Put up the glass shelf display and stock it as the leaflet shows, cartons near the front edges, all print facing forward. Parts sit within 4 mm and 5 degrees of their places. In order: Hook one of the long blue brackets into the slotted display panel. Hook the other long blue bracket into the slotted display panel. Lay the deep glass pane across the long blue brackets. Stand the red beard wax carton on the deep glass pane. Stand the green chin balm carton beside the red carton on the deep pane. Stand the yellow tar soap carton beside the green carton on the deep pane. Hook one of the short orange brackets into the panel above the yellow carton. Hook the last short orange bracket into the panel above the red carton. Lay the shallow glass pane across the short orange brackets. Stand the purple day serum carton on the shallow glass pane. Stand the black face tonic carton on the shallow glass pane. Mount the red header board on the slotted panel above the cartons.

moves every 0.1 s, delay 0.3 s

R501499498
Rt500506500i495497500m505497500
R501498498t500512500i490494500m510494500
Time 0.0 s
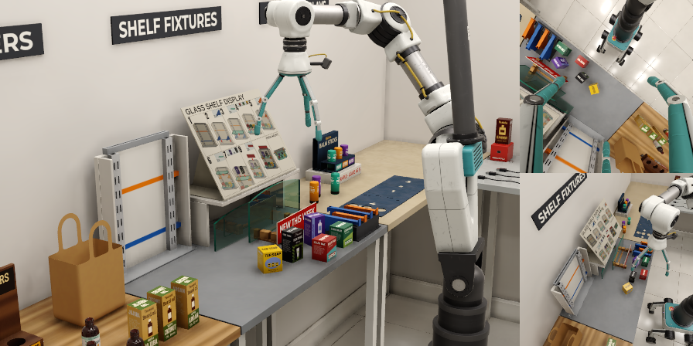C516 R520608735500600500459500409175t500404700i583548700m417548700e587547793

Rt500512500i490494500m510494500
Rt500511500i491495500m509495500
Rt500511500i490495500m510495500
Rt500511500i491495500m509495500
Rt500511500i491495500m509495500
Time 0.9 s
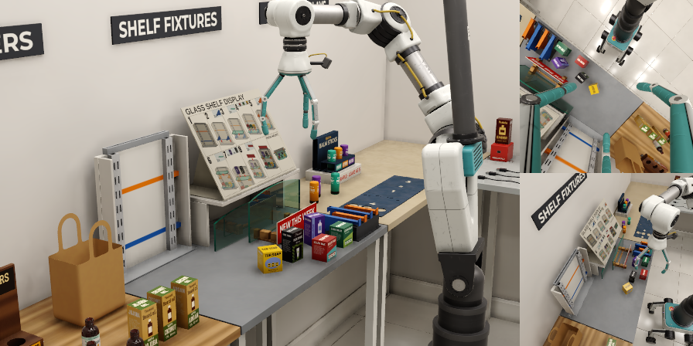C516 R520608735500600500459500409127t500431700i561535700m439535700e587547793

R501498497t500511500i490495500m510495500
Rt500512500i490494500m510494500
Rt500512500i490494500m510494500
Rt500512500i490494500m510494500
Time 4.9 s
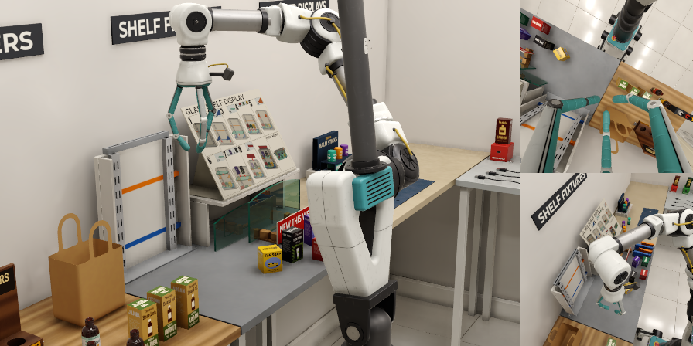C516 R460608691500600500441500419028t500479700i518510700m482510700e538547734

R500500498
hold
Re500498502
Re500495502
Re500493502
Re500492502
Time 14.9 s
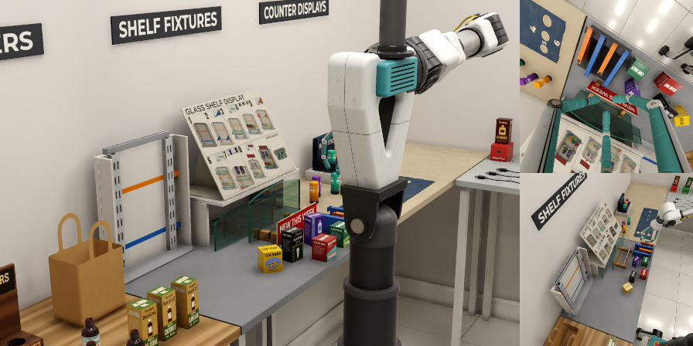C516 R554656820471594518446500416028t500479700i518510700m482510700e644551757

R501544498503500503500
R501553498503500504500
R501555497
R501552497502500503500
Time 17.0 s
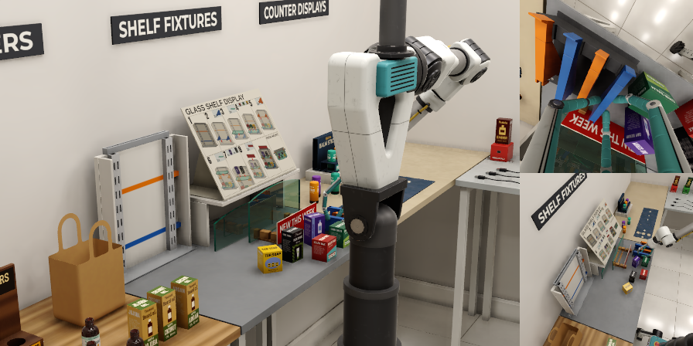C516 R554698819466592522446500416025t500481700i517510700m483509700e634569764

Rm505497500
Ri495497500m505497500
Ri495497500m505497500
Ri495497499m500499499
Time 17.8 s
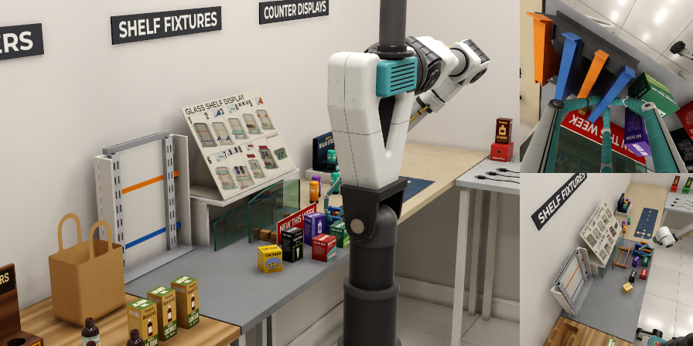C516 R554699819466592522446500416016t500480700i509506700m489507699e634569764

Rt500505498i497496498m503499499
Rt500509497i492493496m508496497
Rt500513495i487491493m513493495
Rt500513496i487490494
Rt500513496i489489494m507493497
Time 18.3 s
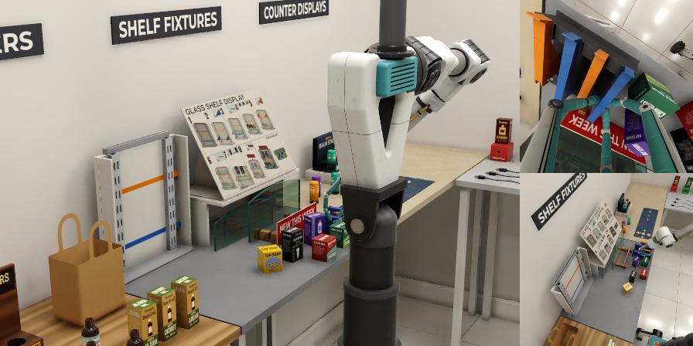C516 R554699819466592522446500416014t500481700i506505700m490506699e634569764

hold
Ri490489495
hold
hold
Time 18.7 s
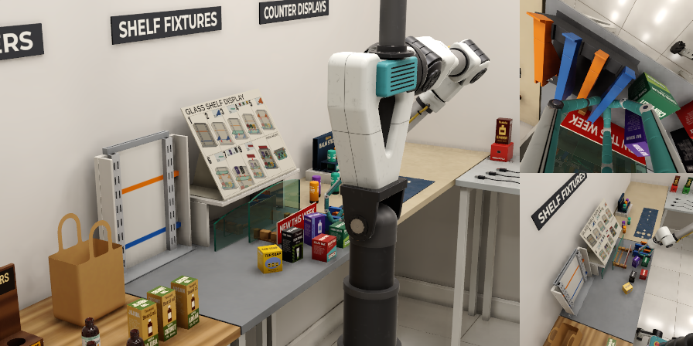C516 R554699819466591522446500416009t500482699i503505699m493506698e634569764

R500489498i491488495m506492497
R500478498
R498461497
R494450493
R482447484
R469453474i492487495
R457468465
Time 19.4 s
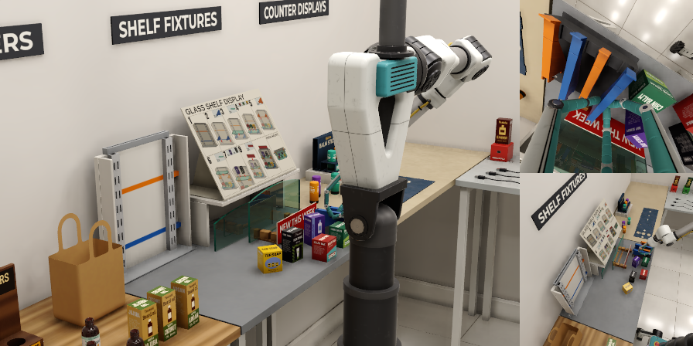C516 R554691819466591522446500416009t500482699i503505699m493505698e637563762

R450484459
R445494456
R444499456501500501500
R444500456
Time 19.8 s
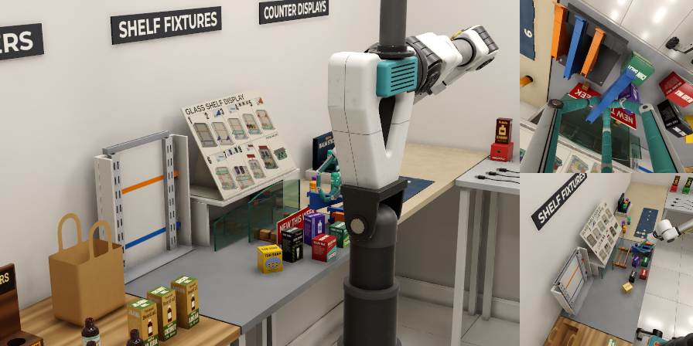C516 R544677811466592522446500416009t500482699i503505699m493505698e637561762

R444500455501499501500i493487495m506493497
R444500455e467536512
R444500456e463538511
R444501456e458538510
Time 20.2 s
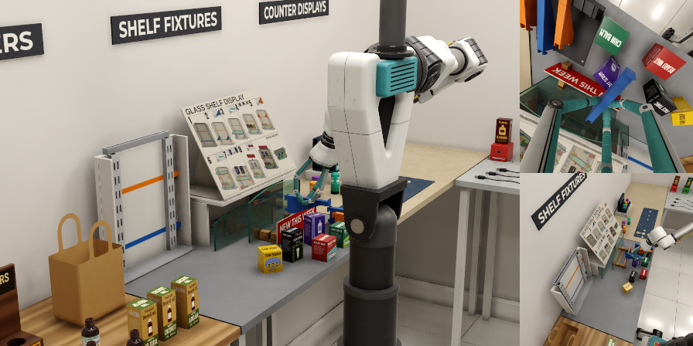C516 R525677797466591523446501416009t500482699i503505699m493505698e630573766

R444501455e456541507
R444502456i494486495m505493498e453542504
R443501456e450540502
R444502456
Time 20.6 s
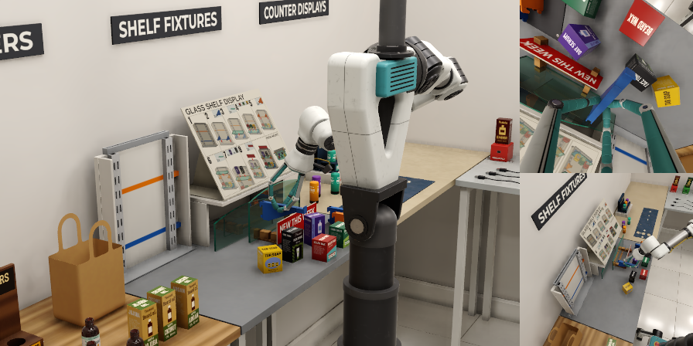C516 R506678783466591523446501416009t500481699i503505699m493505698e616586769

R444502456
R444502456
R443503457
R443503457
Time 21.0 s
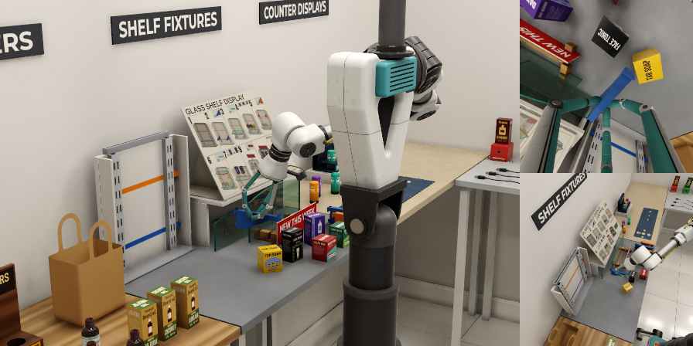C516 R488679768466591522446501416009t500481699i503504699m493505698e598600769

R443504457m504493497
R444504457
R444504457e439517479
R443503457
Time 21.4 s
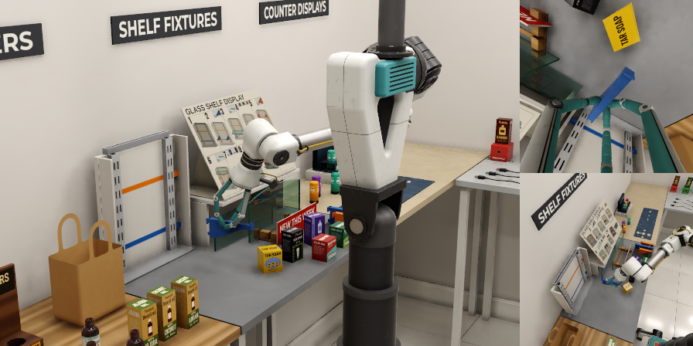C516 R469681754466591522446501416009t500481699i503504699m493505698e577611765

R443504457
R443505458
R445506461m503493498
R449509470
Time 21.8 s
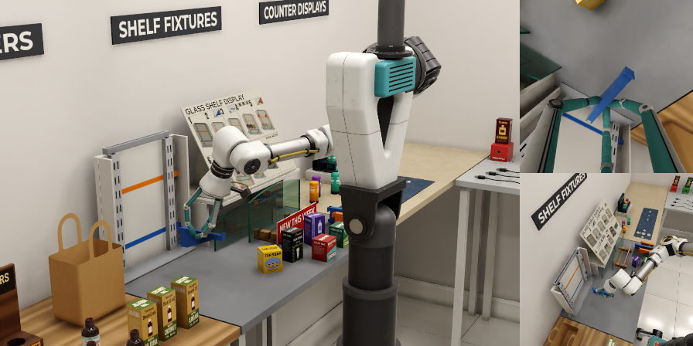C516 R450682740466591523446501416009t500481699i503504699m493504698e556616757

R455511481
R462515493
R468517502
R474517507
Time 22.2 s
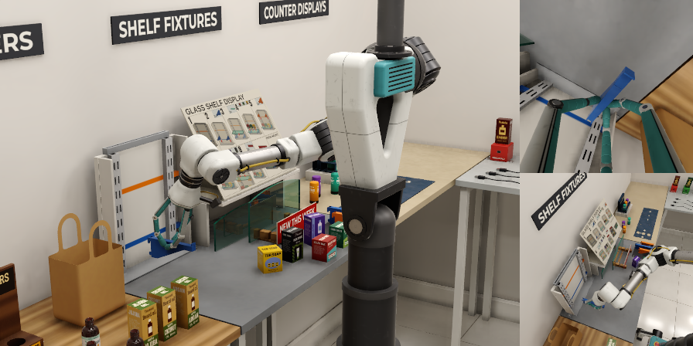C516 R431685729466591523446501416009t500481699i503504699m493504698e539619746

R481515508
R488509505
hold
hold
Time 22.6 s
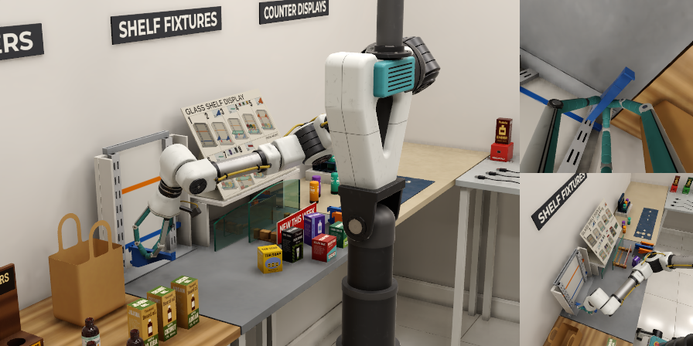C516 R421691729466591523446501416009t500481699i503504699m493504698e532619740

Rt500514496i494488496m503492498
R501499499
hold
hold
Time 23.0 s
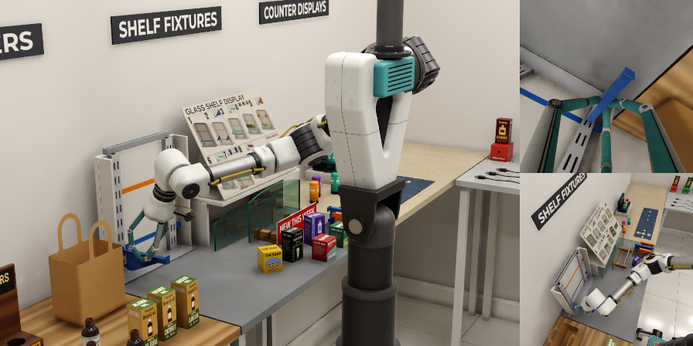C516 R418693730465591523446501416009t500481699i503504699m493504698e531619740

hold
R501499499
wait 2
R499499499502498500500
R498499499504497500500
R496499500505496499500
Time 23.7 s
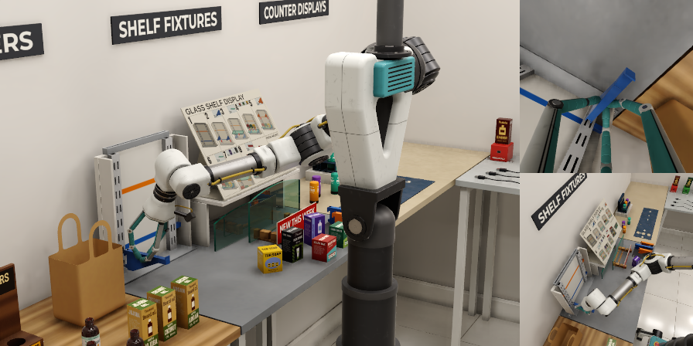C516 R419693731465591523446500416009t500481700i503504699m492504698e531619740

R496499500505497499500
R496498501
R496499501
R496498502
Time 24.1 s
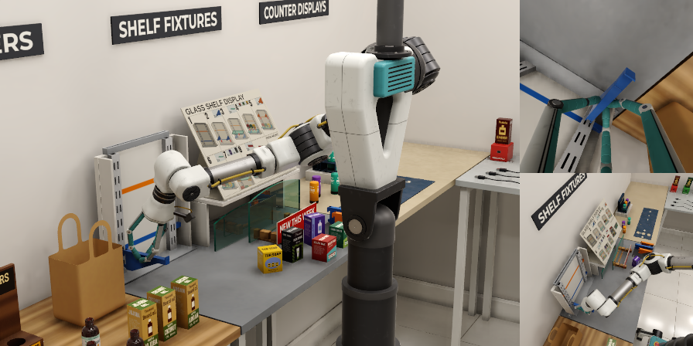C516 R417694731465590525449505414009t500481700i503504699m492504698e530618739

R496499501
R497498500
R498498500
hold
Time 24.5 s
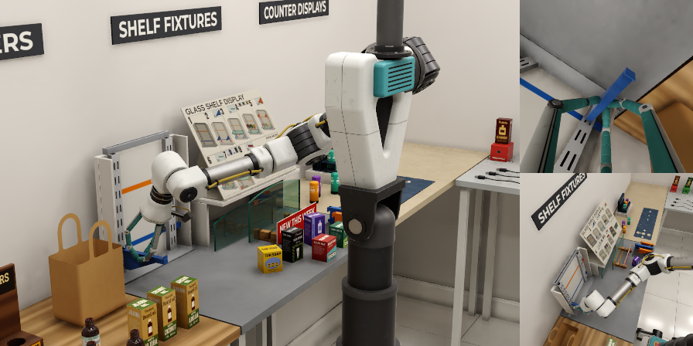C516 R416694732465590526450506414009t500481700i503504699m492504698e529618738

hold
R501498498
R504498496
R504498496
hold
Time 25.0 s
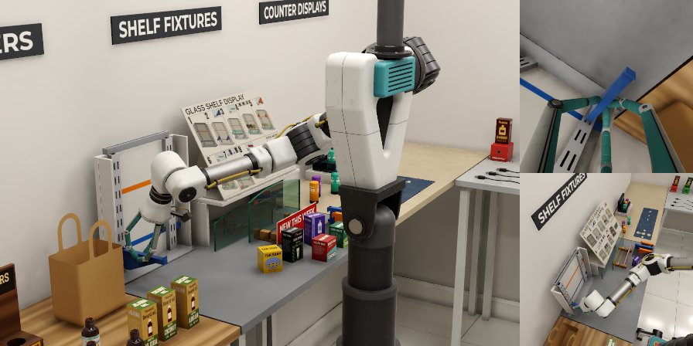C516 R416694732465590526450506414009t500481700i503504699m493504698e528618738

R500498498
R497499500
R496499501
R496498501
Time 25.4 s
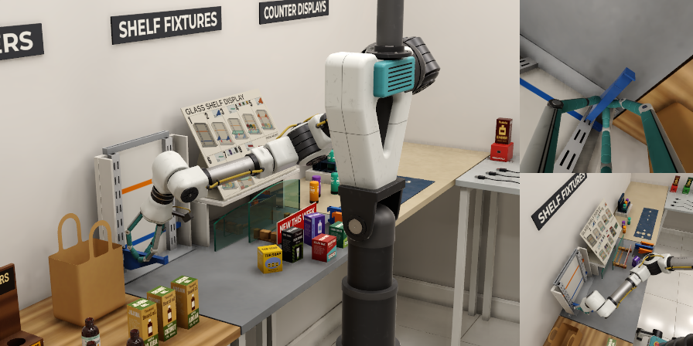C516 R417693731465590526450506414009t500481700i503504699m492504698e529618738

R497498500
hold
Rt500515495i495488496m503492498
hold
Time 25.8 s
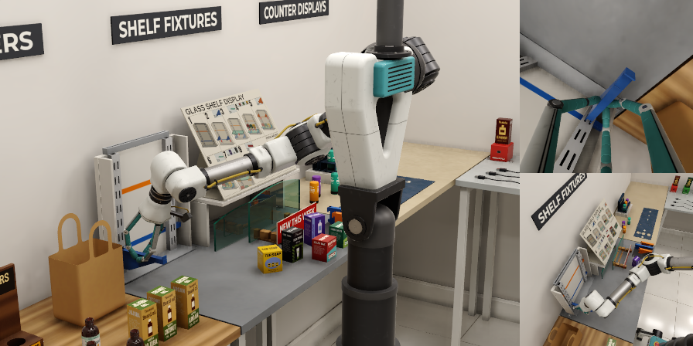C516 R416693732465590526450506414009t500481700i503504699m492504698e528618738

hold
R499498500
R498498501
R497498502
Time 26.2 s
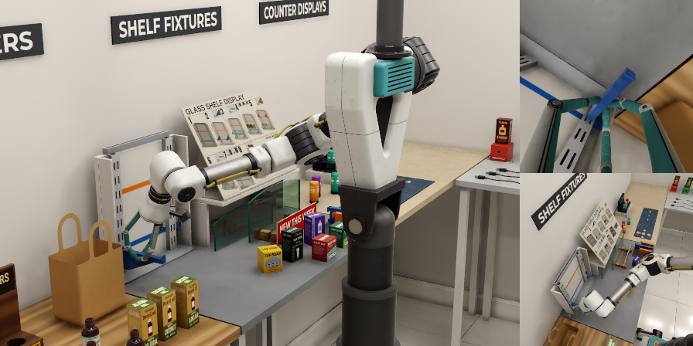C516 R415693732465590526450506414009t500481699i503504699m492504698e528618738

R497499501
R497501500
R499504499
R500506499
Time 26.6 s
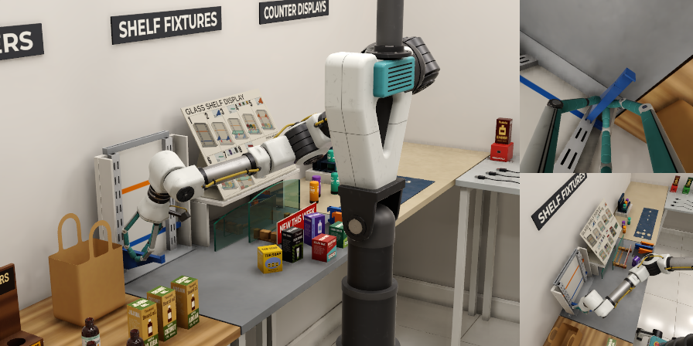C516 R415693733465590526450506414009t500481699i503504699m492504698e527617738

R501506499
hold
hold
hold
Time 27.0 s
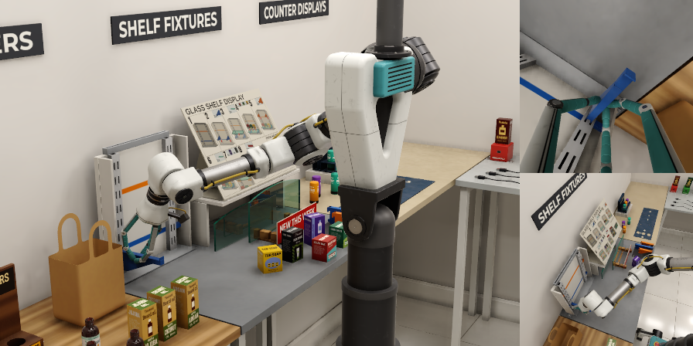C516 R414695733465590526450506414009t500481699i503504699m492504698e527618737

hold
R500500499t500508498i498494498m502496499
Rt500501500i500500501m500500501
Rt500499500i501500500m499500500
Rt500499500i502501500m498501500
R500499499500499500500t500498499m498501499
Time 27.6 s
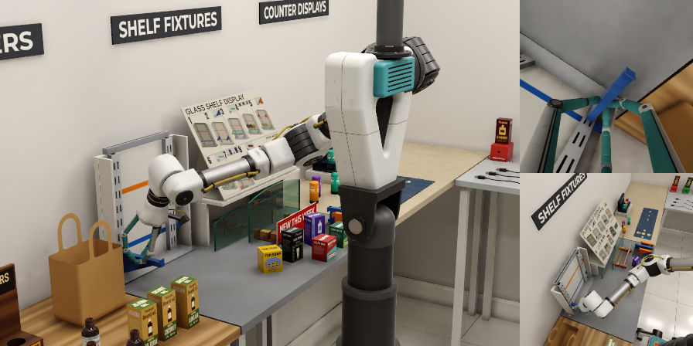C516 R414696733465590526450506414010t500480700i503504699m492504698e527618737

Rt500498500i503501500m497501500
Rt500496500i509503500m493504501
Rt500497500i512505500m493504501
Rt500500499i510504500
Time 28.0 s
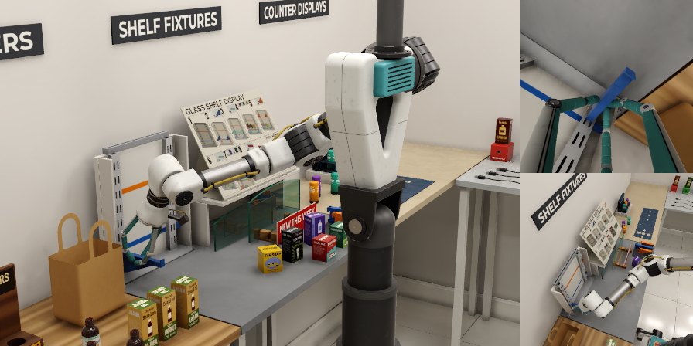C516 R414696733465590526450506413015t500477699i505506699m490506698e527618737

Rt500503500
Rt500504500
Rm499501500
Rt500502500
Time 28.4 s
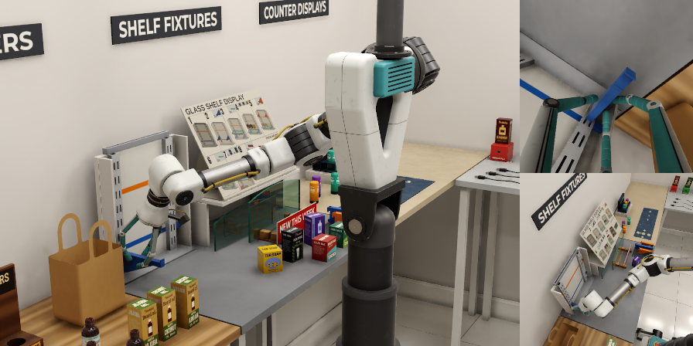C516 R414696733465590526451506413029t500476699i517511699m483509699e527618737

hold
hold
R503491497e501496506
R507482495e504494510
R513472497e510492517
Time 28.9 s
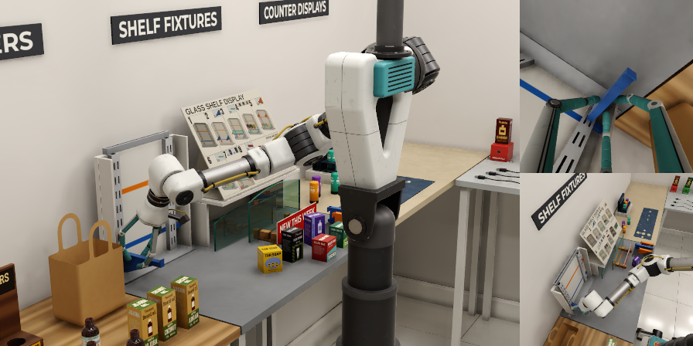C516 R414696733465590526451506413029t500479699i517511699m482510699e527618737

R521467501
R532467512
R542471523
R550476533
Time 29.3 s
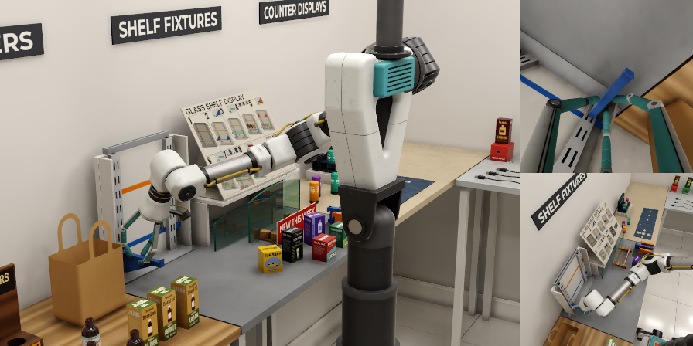C516 R417690732465590526451506413028t500479699i517511699m482510699e530616742

R554481537
R556487539499501499500
R556491540
R557495540498501498500e557485529
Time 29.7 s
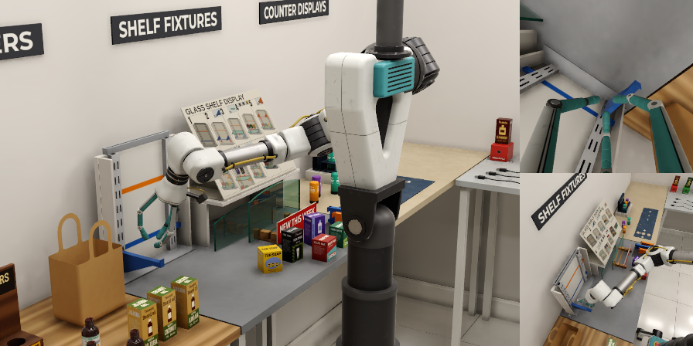C516 R430681740465590526451506413028t500479699i517511699m482510699e545614753

R557497540e558482526
R557498540498501498500
R557499540498501498500
R557499540
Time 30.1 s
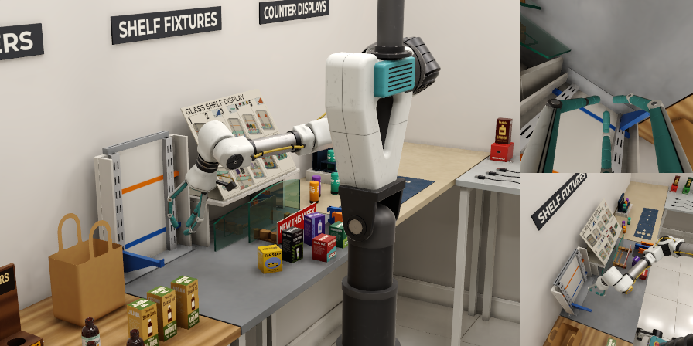C516 R449679754466591525450505414028t500479699i517511699m482510699e564610763

R556498541498501498500
R556498541
R557498540498501498500
R557498540
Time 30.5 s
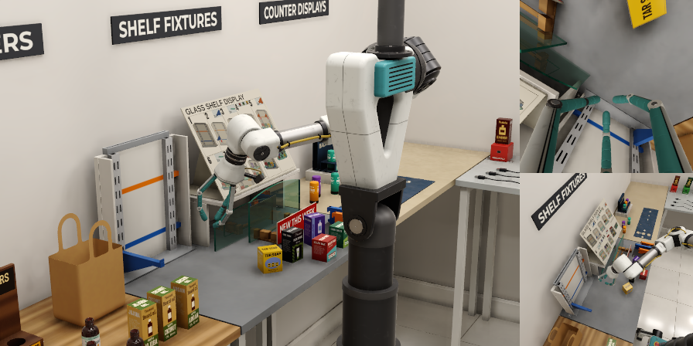C516 R468679768467592523449504414028t500479699i517511699m482510699e583603769

R557498540498500498500
R557499540498500498500
R557498541498501498500
R557498541
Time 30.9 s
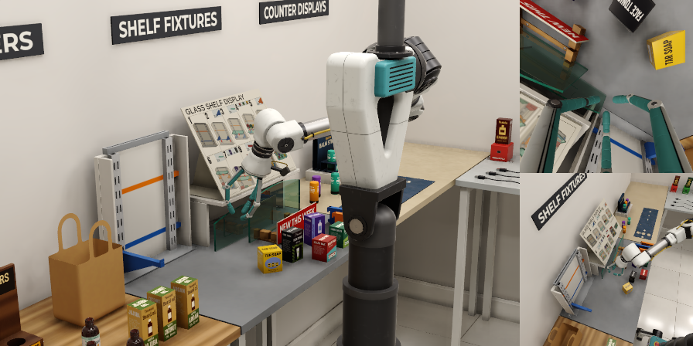C516 R487679782469593522448503414028t500479699i517511699m482510699e601594771

R557498541499501498500
R557498541499501498500
R557498540498501498500
R557498540
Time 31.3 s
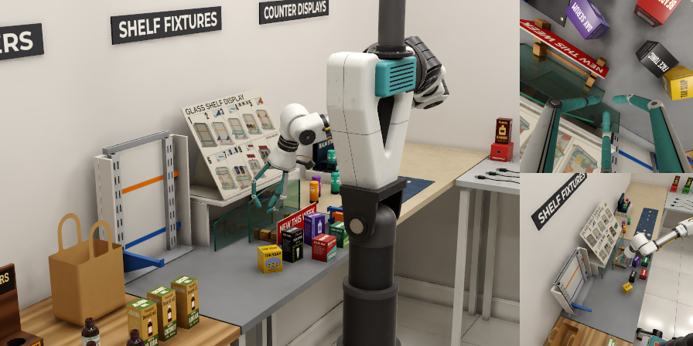C516 R506679796471594520448502415028t500479699i517511699m482510699e616584770

R557498541498501499500
R557498541
R557498540498501498500
R557498540
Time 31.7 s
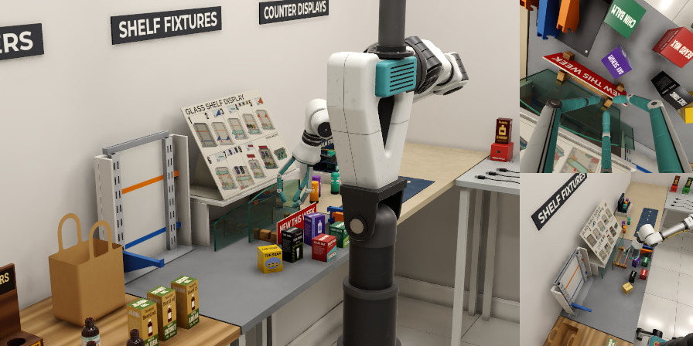C516 R525679810473595518447501415028t500479699i517511699m482510699e626574768

R556498540499500498500
R556501540499500498500
R553505538499501498500
R543516530
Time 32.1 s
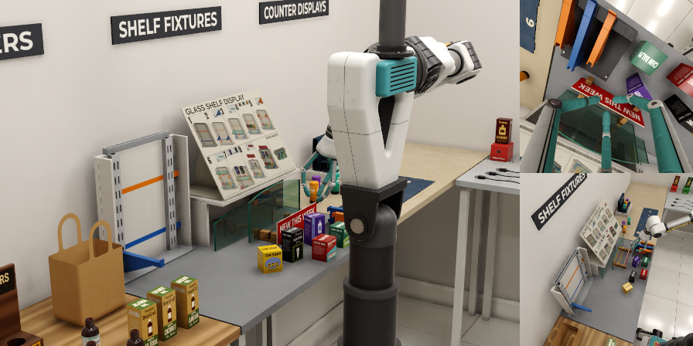C516 R544679824475595516447500415028t500479699i517511699m482510699e632568765

R531526521499501499500
R517531510
R507527504
R503517500
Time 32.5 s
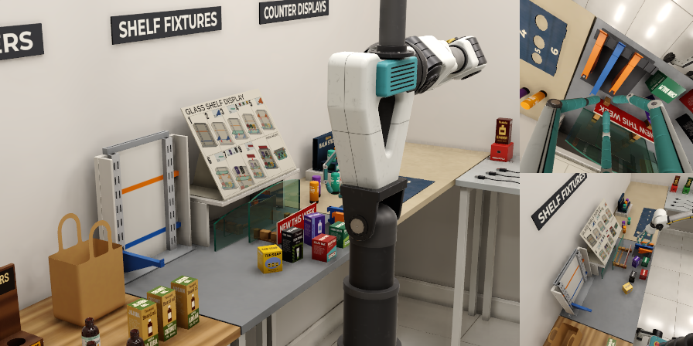C516 R561682837476596515446500416028t500479699i517511699m482510699e632568765

hold
hold
R500499498
hold
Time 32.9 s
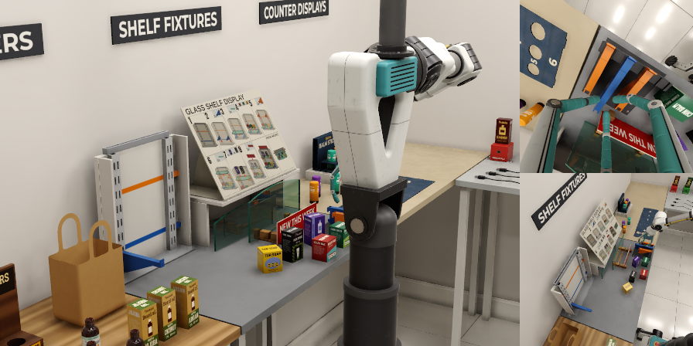C516 R564691839476596514446499416028t500479699i517511699m482510699e630571766

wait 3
R499497498
hold
hold
R500498498
hold
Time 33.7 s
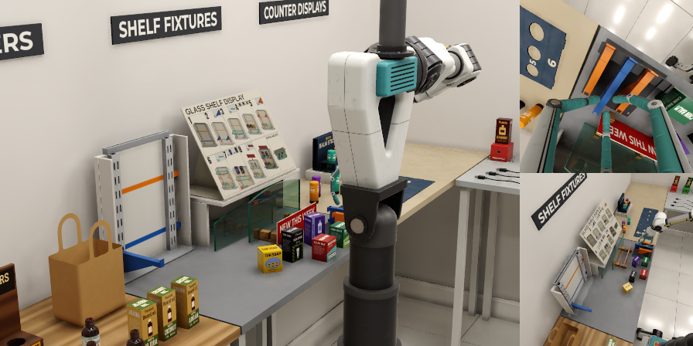C516 R564691839477596515446500416028t500479699i517511699m482510699e630572766

hold
R501506497
R501513496501499499500
R501520496
R500520496
R499514497
